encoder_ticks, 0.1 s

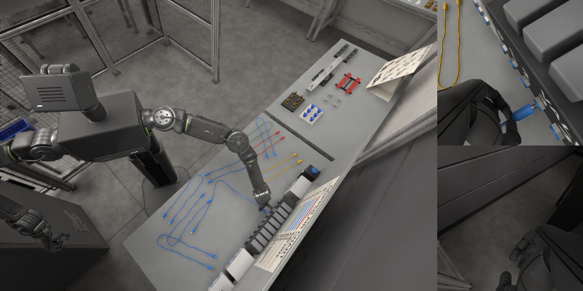R joints 10 96 -57 124 31 -29 119, 346 -359 140, 4 52 -85, 72 -61 -34, 9, tips 14 24 91, 14 55 92, 5 36 62, -8 34 56, -18 33 50. L joints 61 65 -103 58 87 -45 128, 459 572 52, 43 -30 -85, 47 -73 50, 0, tips 14 -33 90, 16 -47 91, 6 -37 55, -8 -36 49, -18 -35 44. Torso joints 932. Base. Camera 565 272 1160, -44 15 -89, 29 96 2
2163,3135,1394,3462,2400,1713,3406,9,14,24,91,14,55,92,5,36,62,-8,34,56,-18,33,50,2738,2791,874,2704,3043,1532,3510,0,14,-33,90,16,-47,91,6,-37,55,-8,-36,49,-18,-35,44,932,0,0,2048

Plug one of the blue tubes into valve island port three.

2163,3130,1398,3460,2408,1708,3397,9,14,24,90,14,55,92,5,36,62,-8,34,55,-18,33,50,2732,2756,889,2636,3074,1523,3463,0,15,-38,88,17,-41,89,6,-37,54,-8,-35,48,-18,-35,44,932,0,0,2048
